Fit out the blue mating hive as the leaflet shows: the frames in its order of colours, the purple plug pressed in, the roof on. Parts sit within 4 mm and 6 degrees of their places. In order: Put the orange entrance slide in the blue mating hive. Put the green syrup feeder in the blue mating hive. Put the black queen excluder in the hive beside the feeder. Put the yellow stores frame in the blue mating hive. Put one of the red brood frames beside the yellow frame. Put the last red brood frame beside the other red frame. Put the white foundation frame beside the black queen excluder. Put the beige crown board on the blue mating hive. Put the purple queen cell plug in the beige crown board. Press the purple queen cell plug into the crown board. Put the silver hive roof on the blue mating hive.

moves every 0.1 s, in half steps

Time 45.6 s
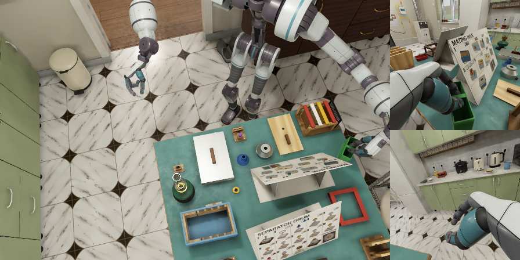C567 R401856461513571431402498480004t530536653i530579655m508543595e411785615 L682882379455587521544502590000t529454654i530427655m507457595e695857497

L500494500
hold
hold
L502490492
L502478482
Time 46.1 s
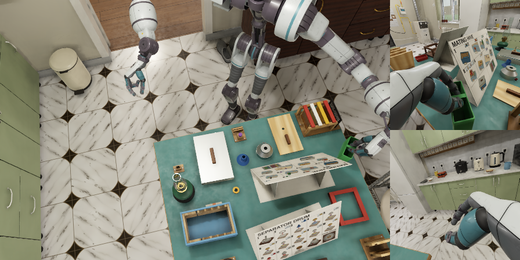C567 R401856461513571431402498480004t530536653i530579655m508543595e411785615 L682881379455587521544502590000t529454654i530427655m507457595e695856496

L505460468500498500500
L506446459500496500500
L509430446
L511418437500496500500
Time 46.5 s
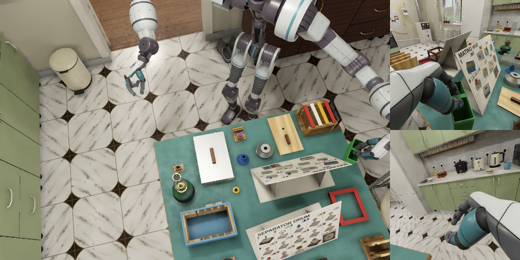C567 R401856461513571431402498480004t530536653i530579655m508543595e411785615 L683870371454587520543502590000t529454654i530427655m507457595e698852488

L507410428498496501500
L500410425498494501500e522448432
L492412424500494500500
L483414422499494498500
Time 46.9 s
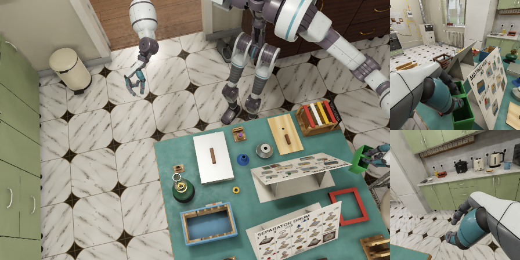C567 R401856461513571431402498480004t530536653i530579655m508543595e411785615 L684855358453586518540502592000t529454654i530427655m507457595e702841474

L476418422499494498500
L472420420498492501500
L464424418498492501500
L457428418497492499500
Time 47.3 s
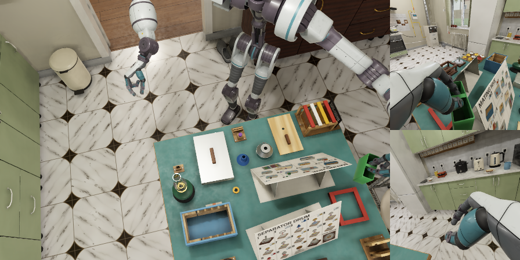C567 R401856461513571431402498480004t530536653i530579655m508543595e411785615 L678836339452586516536502593000t529454654i530427655m507457595e703830459

L448432419497492499500
L443434420498490501500
L439438421498490501500e501430444
L433444422497490499500
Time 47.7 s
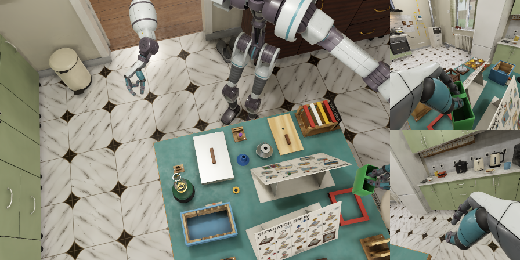C567 R401856461513571431402498480004t530536653i530579655m508543595e411785615 L666823323452586513530502595000t529454654i530427655m507457595e703817446

L427448424497492499500
L421452426498492501500
L426460434498492501500
L433470444498492501500
